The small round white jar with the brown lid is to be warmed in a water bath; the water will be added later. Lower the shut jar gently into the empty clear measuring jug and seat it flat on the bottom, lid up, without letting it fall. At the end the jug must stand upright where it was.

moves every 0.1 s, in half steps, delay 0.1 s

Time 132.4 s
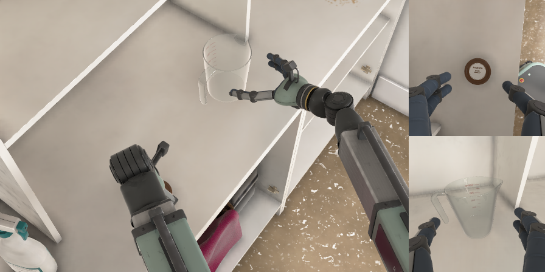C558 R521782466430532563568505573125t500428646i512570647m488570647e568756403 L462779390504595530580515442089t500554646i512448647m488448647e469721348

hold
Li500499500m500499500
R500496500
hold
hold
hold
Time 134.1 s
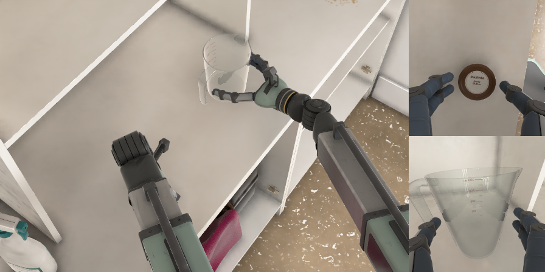C558 R509793475428523566568500574123t500430646i512569647m488569647e557771413 L463794395509598515582501442077t500548646i512453647m488453647e466732363

R477506519 L501510502
R488502510 Li500497500m500497500
L500500500
R498498501
Rt500505500i500495500m500495500 Lt500493500i500506500m500506500
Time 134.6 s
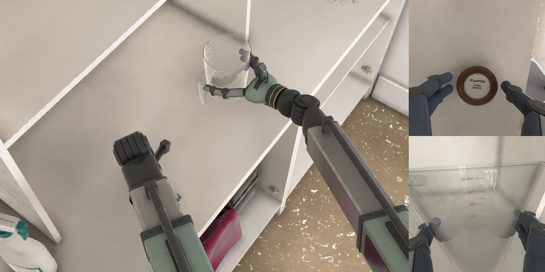C558 R505794479428523566568500574123t500430646i512569647m488569647e555772416 L463796396509599514582500442081t500550646i512451647m488451647e467733364

Rt500512500i500489500m500489500 Lt500487500i500512500m500512500
Ri500489500m500489500 Li500512500m500512500
Ri500503500m500489500 Lt500504500i500511500m500511500
Rt500501501i500497501m500499500 Lt500495499i500506499m500507499
Rt500511503i500487502m500492501 Lt500482497i500510498m500512498
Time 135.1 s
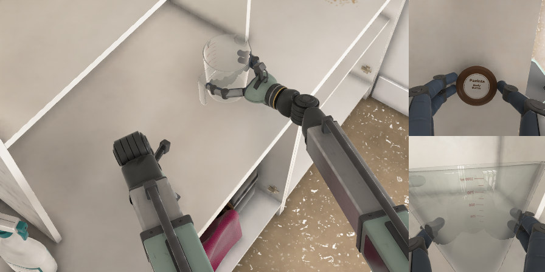C558 R505794479428523566568500574109t500436645i512565647m488560646e554772416 L463796396509599514582500442066t500545646i512463647m488461647e466733364

Rt500522503i500480502m500484502 Lt500472494i500513497m500515497
Rt500526503i500480502m500481502 Lt500474495
Rt500528501i500478501m500479501 Lt500473495i500519497m500521497
Lt500474495m500522496
Rm500478501
hold
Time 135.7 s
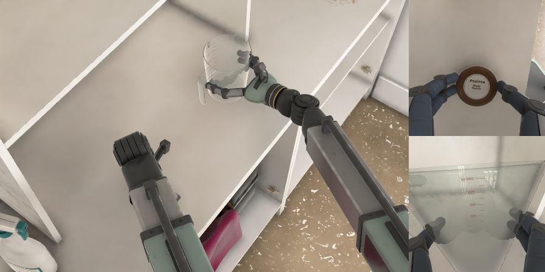C558 R505794479428523566568500574106t500438646i512562646m488559647e554772416 L463796396509599514582500442063t500541645i512462646m488460646e467733364

hold
R502494499 L502494499
R502490499 L502490499
R502482499503500497500 L503482503502500496500
R502476499505498493500 L503476510505502493500
R500472497510498487500 L504472520513502487500
R501470494513496481500 L509470529520504483500
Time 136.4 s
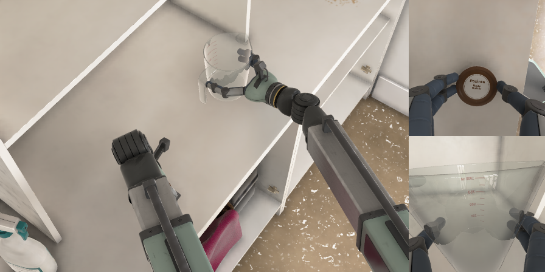C558 R505792479428523566567497574106t500438646i512562646m488559647e555768415 L463793397512598515581499442063t500541645i512462646m488460646e465731364

R499472493521494475500 L509468539526504478500
R499474490523492471500 L511468545531504474500
R499476490524492467500 L513470549533506470500
R499476490526492465500 L514470551534506469500
R499476490526492465500 L512470552534506469500
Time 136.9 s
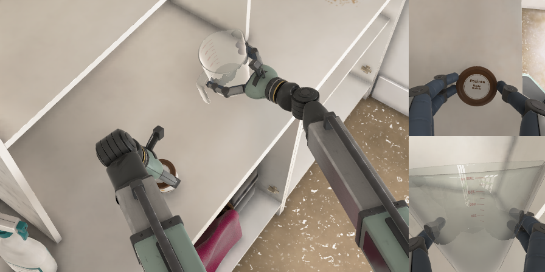C558 R505786477430527566561472575106t500438646i512562646m488559647e553762413 L466787406529590534579497439063t500541645i512462646m488460646e458731363

R501478489526492465500 L514470554535504471500
R501478489526492465500 L514472554535504471500
R501476489527494467500 L515472553535504471500
R499476490527492467500 L514472551535504471500
R499478490526492465500 L515472553535504471500
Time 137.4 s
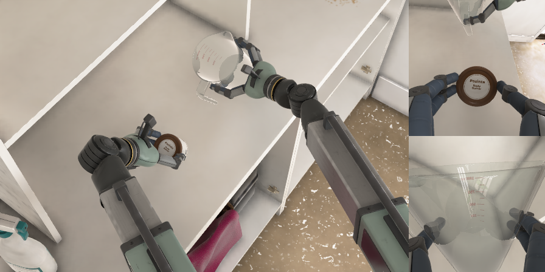C558 R505782475434531569546444569106t500438646i512562646m488559647e552756410 L469781418549570553576496435063t500541645i512462646m488460646e451736365

R499480490526492465500 L515472553535506471500
R499480490526492465500 L515472553535506471500
R499482490526494465500 L515472553534504469500
R501484489526494465500 L515472553534504469500
R501488489526492465500 L516472554535504471500
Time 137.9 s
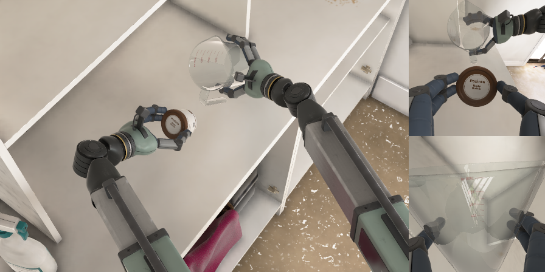C558 R505779473439534571524422558106t500437646i512562646m488559647e549752406 L473775430563542565573497431063t500541645i512462646m488460646e446745370

R501490489524492467500 L515472553535504471500
R499492490523492468500 L514476548532502473500
R498494491521494472500 L512478542528502477500
R499496493516496479500 L511482532522502482500
R499498496510498487500 L508486522515502487500
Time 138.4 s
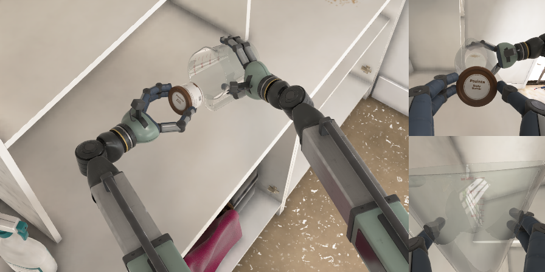C558 R505777471443535574501410544106t500437646i512562646m488559647e547750402 L476769441570513570570499429063t500541645i512462646m488460646e445755378

L505492512
R502498499502500496500
L503498500502500499500
L502498499
hold
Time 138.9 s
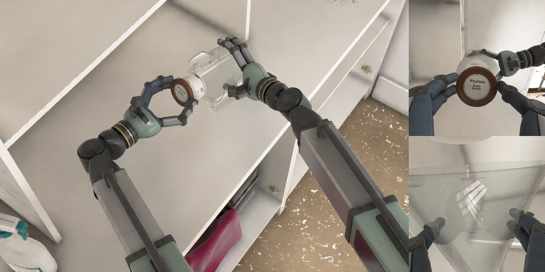C558 R505777471445536575496409541106t500437646i512562646m488559647e546750402 L477768443571506570570500428063t500541645i512462646m488460646e445757380

hold
L507500502
L516506507498500501500
L528512515497500503500
L536518522
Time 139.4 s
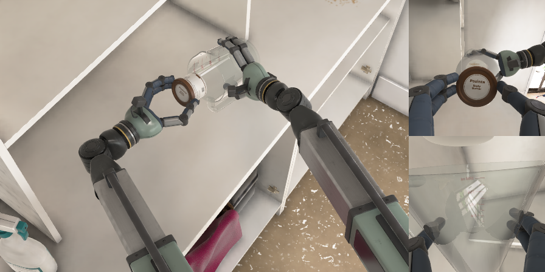C558 R505777471445536575496409541106t500437646i512562646m488559647e546750402 L478769444571507570570500429063t500541645i512462646m488460646e446758381

L540520529
L540520532
L534518532
L530518527502500499500
L520516517505500496500
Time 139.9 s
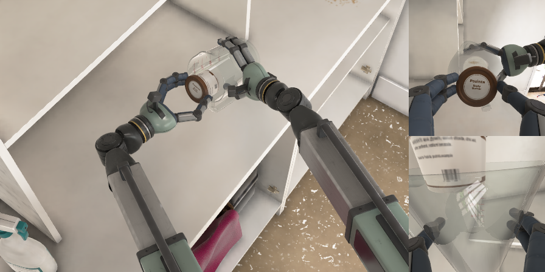C558 R505777471445536575496409541106t500437646i512562646m488559647e546750402 L486774451571508570570500428063t500541645i512462646m488460646e453762387

L513516510506500495500
L505512503
L503508500505500496500t500481497i500515498m500517498
Lt500493500i500505500m500506500
Lt500501500i500499500m500499500
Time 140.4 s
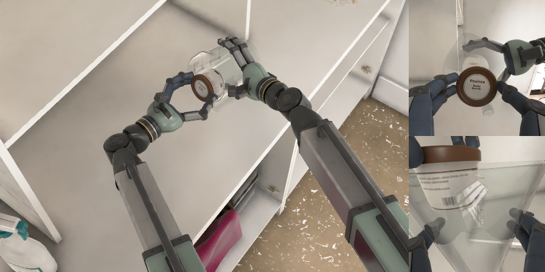C558 R505777471445536575496409541106t500437646i512562646m488559647e546750402 L488777453572503570570500428063t500541645i512462647m488460646e454766388

Lt500503500i500497500m500497500
hold
Lt500501500
Lt500504500i500495500m500495500
L499500498t500505500m500494500
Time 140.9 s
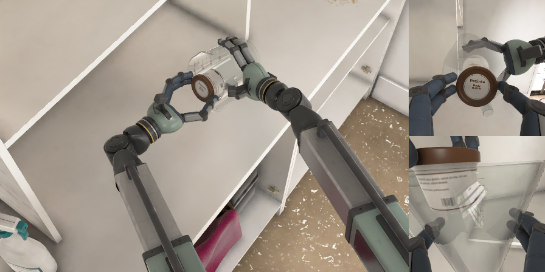C558 R505777471445536575496409541106t500437646i512561646m488559647e546750402 L488777453572503570570500428068t500544645i512459647m488458646e454767388

L497500497t500508500i500494500m500492500
L495498494498500501500t500509500i500495500m500490500
L490492488497500503500t500505500i500496500m500491500
L483486480494502505500t500501500i500497500m500492500
L483482473489504509500t500499500m500498500
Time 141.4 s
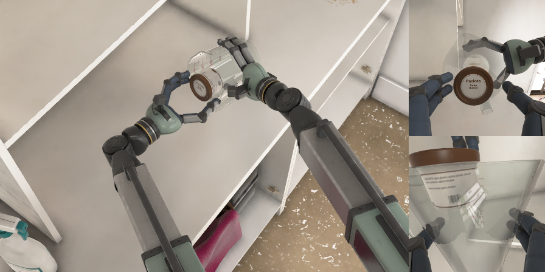C558 R505778471445536575496409541106t500437646i512561646m488559646e546750402 L487777451571504570570500428086t500553645i512451647m488447647e452765387

L487478469484510516500m500503500
Rt500526501 L493476470478514521500m500504500
L497478471477514522500
L498482478478512518500m500502500
hold
